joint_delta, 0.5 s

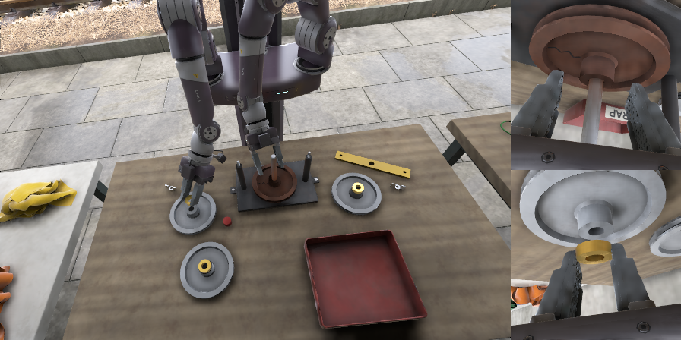R joints -3 -2 80 80 -109 28 146, 462 -264 74, 50 -41 -76, 63 77 -1, 31. L joints -52 18 50 101 -100 37 163, 382 -5 72, 62 17 -76, -26 96 0, 62. Torso joints 754. Base. Camera 855 -45 716, -59 -1 -81, 9 99 -8

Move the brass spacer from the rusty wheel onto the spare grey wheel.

R515560526419468497519469 L539547527437448495518500 B500500500
